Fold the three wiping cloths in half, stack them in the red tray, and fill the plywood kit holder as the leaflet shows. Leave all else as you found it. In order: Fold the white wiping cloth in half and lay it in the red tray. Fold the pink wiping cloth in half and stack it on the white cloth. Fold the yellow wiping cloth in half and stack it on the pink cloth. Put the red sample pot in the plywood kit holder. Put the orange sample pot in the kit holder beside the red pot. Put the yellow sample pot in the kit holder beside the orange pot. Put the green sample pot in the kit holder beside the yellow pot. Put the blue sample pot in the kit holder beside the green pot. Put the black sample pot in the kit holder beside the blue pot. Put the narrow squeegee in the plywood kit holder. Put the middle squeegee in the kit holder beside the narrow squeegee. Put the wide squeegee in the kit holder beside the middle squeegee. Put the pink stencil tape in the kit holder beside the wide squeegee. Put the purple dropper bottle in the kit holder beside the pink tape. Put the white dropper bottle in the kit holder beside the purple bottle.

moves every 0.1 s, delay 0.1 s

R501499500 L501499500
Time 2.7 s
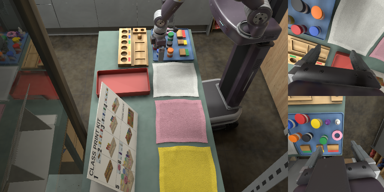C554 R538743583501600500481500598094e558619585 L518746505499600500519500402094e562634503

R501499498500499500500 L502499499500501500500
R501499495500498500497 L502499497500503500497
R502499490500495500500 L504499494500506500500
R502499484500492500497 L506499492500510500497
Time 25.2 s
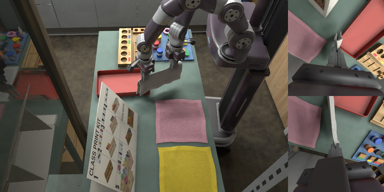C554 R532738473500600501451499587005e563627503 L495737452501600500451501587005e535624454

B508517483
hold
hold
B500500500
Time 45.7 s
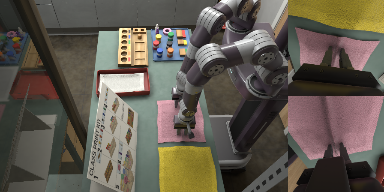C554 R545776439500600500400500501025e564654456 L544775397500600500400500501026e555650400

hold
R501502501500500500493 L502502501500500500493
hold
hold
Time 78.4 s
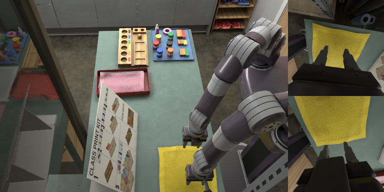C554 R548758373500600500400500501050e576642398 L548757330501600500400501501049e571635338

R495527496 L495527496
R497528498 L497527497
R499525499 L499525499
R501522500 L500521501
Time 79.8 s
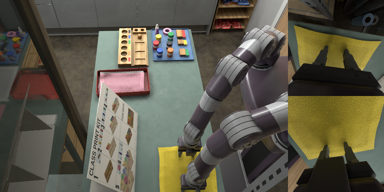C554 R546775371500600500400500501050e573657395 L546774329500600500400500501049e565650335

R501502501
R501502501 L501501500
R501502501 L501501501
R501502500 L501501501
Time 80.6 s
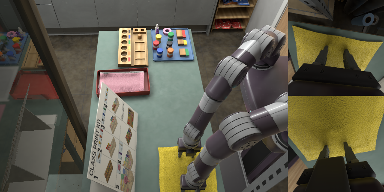C554 R546776371500600500400500501050e572659395 L546775329500600500400500501049e564651335

hold
R501502501500500500493 L501501501500500500493
hold
hold
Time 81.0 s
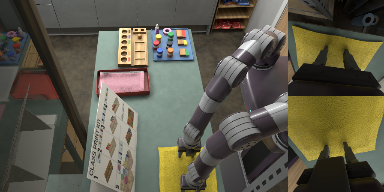C554 R546776371500600500400500501044e572659395 L545775329500600500400500500043e564651335

hold
R501501501500500500492 L501501501500500500493
hold
R501502501500500500493 L501501501500500500492
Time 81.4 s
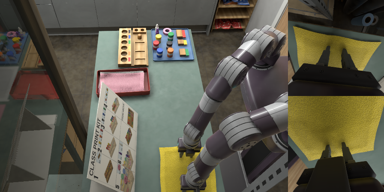C554 R546776371500600500400500501037e572659395 L545775329500600500400500500038e564651335

hold
R501502501500500500492 L502501501500500500494
hold
R501501501500500500493 L501501501500500499492
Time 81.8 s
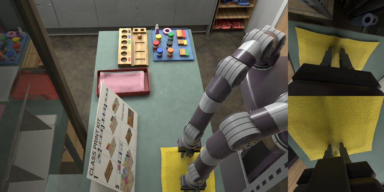C554 R546776371500600500400500501025e572659395 L545775329499600500400499500026e564651335

hold
R501502501500500500490 L501501501500500500492
R501502501499500500490
R501502501499500500495 L502501501500500500494
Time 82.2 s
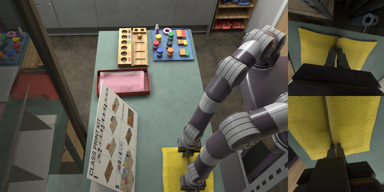C554 R546776371500600500400500501011e572659395 L545775329500600500400500500012e564651335

R501502501500500500495 L502501501500501500494
hold
hold
hold
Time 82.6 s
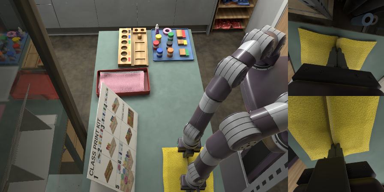C554 R546776371500600500400500501006e572659395 L545775329499600500400499501006e564651335

R502501501500500500490 L502502501500500499500
hold
R502502501 L502501501
hold
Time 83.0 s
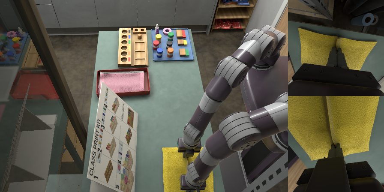C554 R546776371499600500400499501005e573659395 L545775329500600500400500501006e564651335

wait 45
R502500501 L502499501
R502496501 L502496501
R502490501 L502490501500500500490
R501483502 L501483501
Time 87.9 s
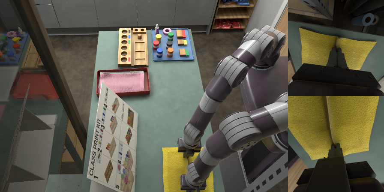C554 R546775371500600500400500501005e573657395 L546774329500600500400500501005e565650335

R501478502500501499500 L500477501
R501475501 L501475501500501500500
R501474501 L501474501
R501475501 L500475500
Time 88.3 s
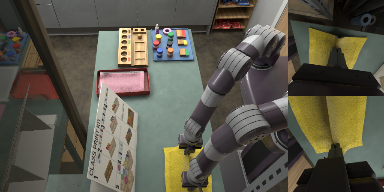C554 R546765371500600500400500502005e574649397 L546764329499600500400499502005e568641336

R501475501 L500475501
R501474501 L501474501
R502475502500501500500 L501475502500501499500
R504475503500502500500 L501475503500503499500
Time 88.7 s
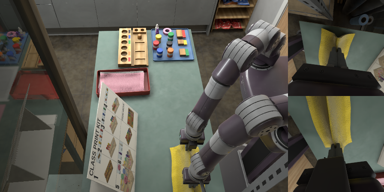C554 R546754371500600500400500502005e576640399 L546753329500600500400500502005e572632338

R507476505500505500500 L500476505500505500500
R510478506500507499500 L501478507500507500500
R513480508500509499500 L501480509500509500500
R516482509500511500500 L500482511500511500500
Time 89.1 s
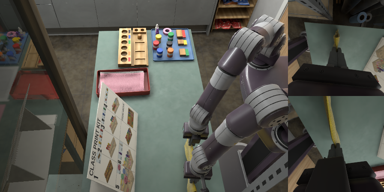C554 R550745373501600499401501511005e580632402 L546744331500600500401500512005e577625340

R518485509500513500500 L499484512500512500500
R518487509500514499500 L499487513500513499500
R518489508501514499500 L500490513500514500500
R518492508501513500500 L500492513500514500500
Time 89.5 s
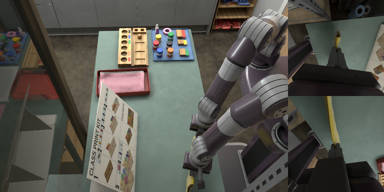C554 R557740376501600500405501530005e585625405 L545739337500600500405500530004e579621344

R518493507500514500500 L499493513500514500500
R517495506500514500500 L499495513500514500500
R516496505500512499500 L500496513500512500500
R514498504500510499500 L500497511501511500500
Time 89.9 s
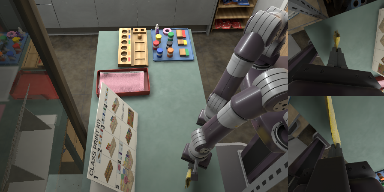C554 R564738378500600500412500548005e589621406 L544737342500600499412501548004e580620348

R510499503500508500500 L500498508501508500500
R506499502500505500500 L500499505500505500500
hold
hold
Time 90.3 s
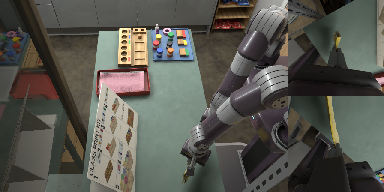C554 R567737379500600500416501554005e591620406 L544736344501600500416501555004e580620349

R501499501500501500500
hold
hold
L501499501
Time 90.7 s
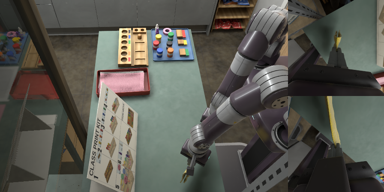C554 R567737379500600500416501555005e591620406 L544736344501600500416501555004e580620349

hold
hold
hold
hold
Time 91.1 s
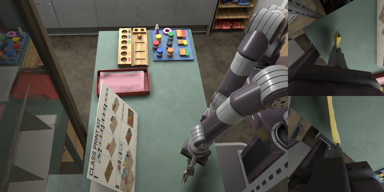C554 R567737379500600500416501555005e591620406 L544737344501600500416501555004e580620349

hold
hold
hold
hold
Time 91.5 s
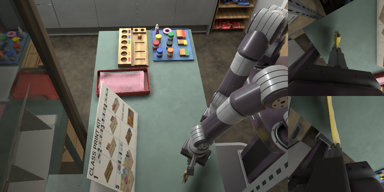C554 R567737379500600500416501555005e591620406 L544737344501600500416501555004e580620349

hold
hold
hold
hold
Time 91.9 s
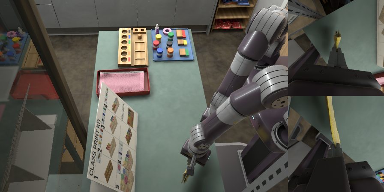C554 R567737379500600500416501555005e591620406 L544737344501600500416501555004e580620349

hold
B500499500
B500493499
B500482498
B501469497
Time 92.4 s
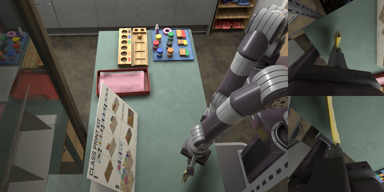C554 R567737380500600500416500555005e591620410 L544737345501600500416500555004e579620352

R501499506 B501457496
B501447495
B501439494
B501436494
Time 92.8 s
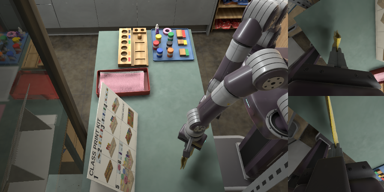C554 R566737401501600500417501556005e590620432 L542736366501600500417501556004e578620374

B501436494
B501437494
B501442494
B501449495
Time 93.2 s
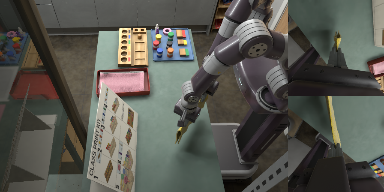C554 R565737430500600499418501557005e589620459 L541736395501600500418501557004e576620401

B501459496
B500471497
B500485498
B503495496
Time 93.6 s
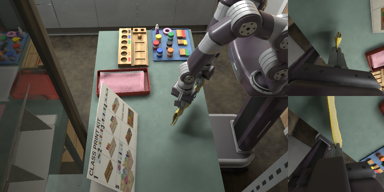C554 R564737447500600499419501558005e589620472 L540736413501600499419501558004e576620415

B513499487
B527499473
B541498460
B551496449
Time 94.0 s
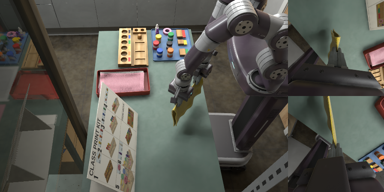C554 R558737450500600500422500563005e580620477 L532736417500600500422500562004e562620421

B556495444
B558495442
B554496446
B548496452
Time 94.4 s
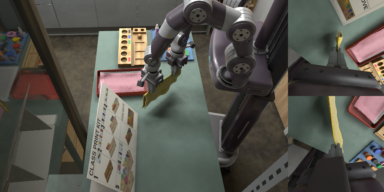C554 R531738468501600499433501574005e559620490 L500737440501600499433501574004e533620437

B537497463
B524499476
hold
hold
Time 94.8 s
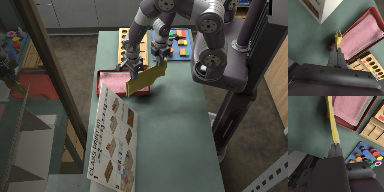C554 R518738480501600499441501581005e551620497 L484737455501600499440501580004e520619447

hold
hold
hold
hold
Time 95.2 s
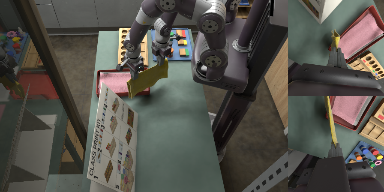C554 R519737479500600500441500580005e550620497 L486736454500600500440500580004e520620446

hold
hold
hold
hold
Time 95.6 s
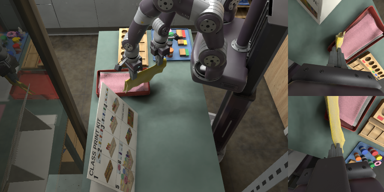C554 R519737479500600499441501580005e550620497 L485737454500600500440501580004e520620446

hold
hold
hold
hold
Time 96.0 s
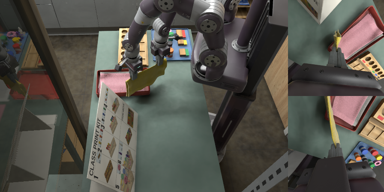C554 R518737479500600499441501580005e550620497 L485737454501600500440501580004e520620446

hold
hold
hold
hold
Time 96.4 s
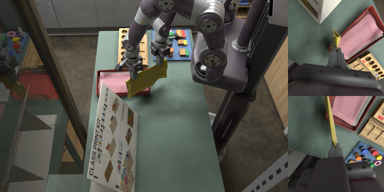C554 R519737479500600499441501580005e550620497 L485737454500600500440501580004e520620446

hold
hold
hold
hold
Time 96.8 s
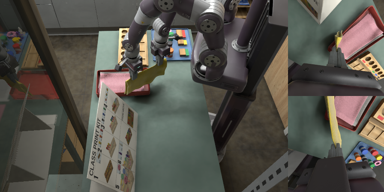C554 R519737479500600499441501580005e550620497 L485737454500600500440501580004e520620446

hold
hold
hold
hold
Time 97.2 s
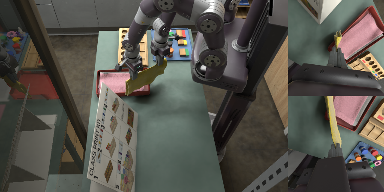C554 R519737479500600499441501580005e550620497 L485737454500600500440501580004e520620446

hold
hold
hold
hold
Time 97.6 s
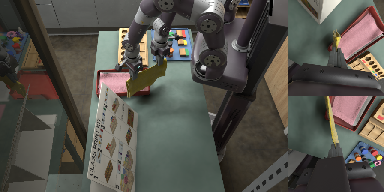C554 R519737479500600499441501580005e550620497 L485737454500600500440501580004e520620446

hold
hold
hold
hold
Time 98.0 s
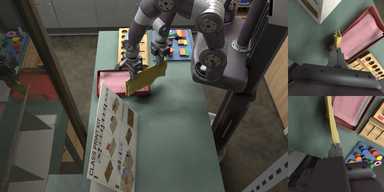C554 R519737479500600499441501580005e550620497 L485737454500600500440501580004e520620446

hold
hold
hold
hold
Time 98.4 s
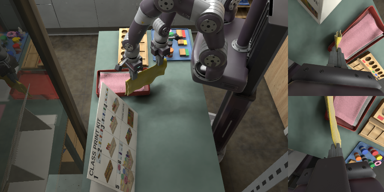C554 R519737479500600499441501580005e550620497 L485737454500600500440501580004e520620446

hold
hold
hold
hold
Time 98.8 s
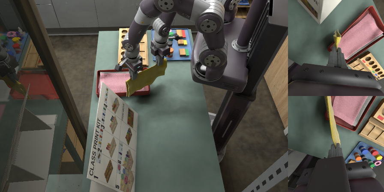C554 R519737479500600499441501580005e550620497 L485737454500600500440501580004e520620446

hold
hold
hold
hold
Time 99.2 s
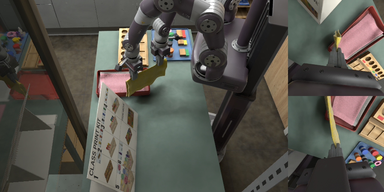C554 R519737479500600499441501580005e550620497 L485737454500600500440501580004e520620446

hold
hold
hold
hold
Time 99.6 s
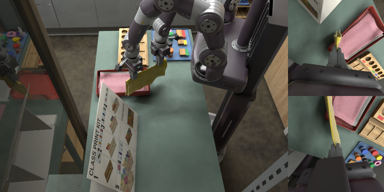C554 R519737479500600499441501580005e550620497 L485737454500600500440501580004e520620446

hold
hold
hold
hold
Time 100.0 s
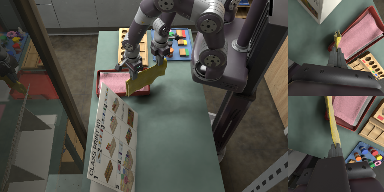C554 R519737479500600499441501580005e550620497 L485737454500600500440501580004e520620446

R500499499500501500500 L499499500500501500500
R499499497500503500500 L497499500500503500500
R496499493500505500500 L492499499500505500500
R493499490500506500500 L488499498500507500500
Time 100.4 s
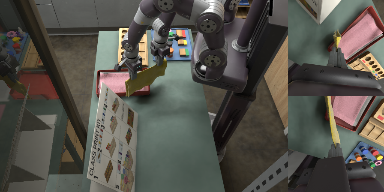C554 R518737478500600500443501582005e550621496 L484736454501600500442501582004e519620446

R491499487500508500500 L484499497500508501500
R490499485500510500500 L482499497500509501500
R489499485500510500500 L481499498500510501500
R489499485500509500500 L481499498500510501500
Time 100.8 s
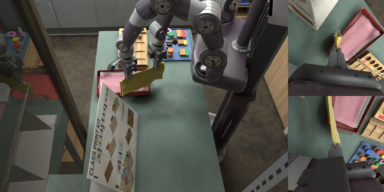C554 R513737473501600500453500588005e548624493 L476736453500600500453500588004e515623445

R488499485500509501500 L482498498500509501500
R487499485500509501500 L482498498500509501500
R488499486500509500500 L483499498500509501500
R488499486499509500500 L482499498500509500500
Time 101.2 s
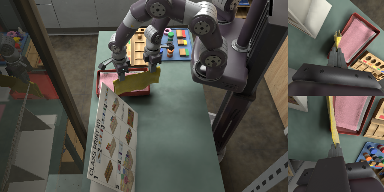C554 R507737466500600501465500594005e546628489 L468736452500600500465500594004e512626445

R487499486499509500500 L482499498500509500500
R487499487500508500500 L483499498500508501500
R487499487500508500500 L483499498500508501500
R487500487500508500500 L483499498500508501500
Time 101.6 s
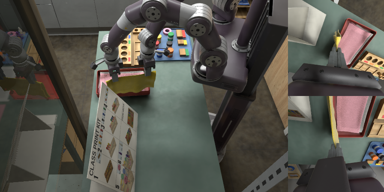C554 R501737460501600500477500597005e543632487 L461736450500600500476500597004e508629444

R486501487500508500500 L483500499500508501500
R487503489499507500500 L484503499500507501500
R488507490499506501500 L486506499500506501500
R491511493500505501500 L488510500500505501500
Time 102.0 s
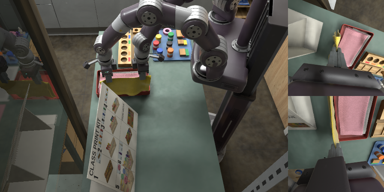C554 R495738455500600500487500599005e540638484 L454738450500600500487500599004e504634443

R495515498500503500500 L493514502500503501500
R499517505 L498516505
R501515511 L500514511
R501512516 L500511516
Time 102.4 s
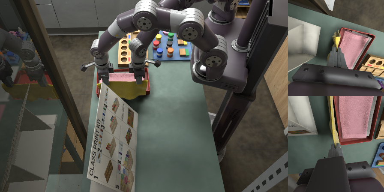C554 R492745455500600500491500600005e538644484 L451744451500600500490500600004e501639445

R500507519 L499507519
R500505521499500500500 L499504520499501500500
R500503521 L499502519
R500503521499500500500 L499503520
